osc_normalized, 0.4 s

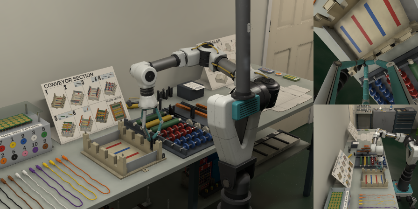R 423 94 93, -10 0 -99, 41 -91 -4, 7, tips 0 -12 199, 5 3 197, -9 6 199. Base. Camera -959 1291 1033, 69 -61 -39, -66 -75 1

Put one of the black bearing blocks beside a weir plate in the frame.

[-0.004, 0.002, 0.002, 0.000, 0.000, 0.000, 1.00, 0.000, -0.015, 0.002, 0.000, 0.000, 0.000, -0.011, 0.021, 0.007, 0.000, 0.000, 0.000]
